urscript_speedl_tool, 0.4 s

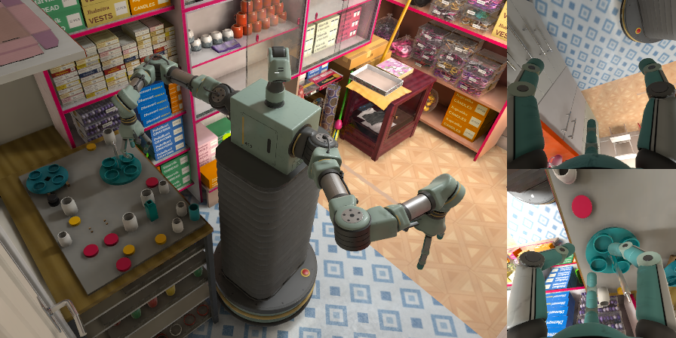R -448 1110 1219, -1 100 0, -100 -1 0, 58, tips 0 -37 147, 32 18 146, -32 19 147. L 534 1026 729, 0 100 0, -76 0 66, 142, tips 0 82 147, 71 -41 147, -71 -41 147. Base. Camera 1270, 2 70 71, 100 -3 0

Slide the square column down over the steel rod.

speedl(in_tool([0.213, -0.065, 0.024, -0.01, -0.01, -0.67]), a=5) # right
rq_move(151) # right
set_thumb([0.000, 0.000, 0.000]) # right
set_index([0.000, 0.000, 0.000]) # right
set_middle([0.000, 0.000, 0.000]) # right
speedl(in_tool([0.002, 0.000, 0.000, 0.00, 0.00, 0.00]), a=5) # left
rq_move(0) # left
set_thumb([0.000, 0.000, 0.000]) # left
set_index([0.000, 0.000, 0.000]) # left
set_middle([0.000, 0.000, 0.000]) # left
set_base([0.000, 0.000, 0.000])
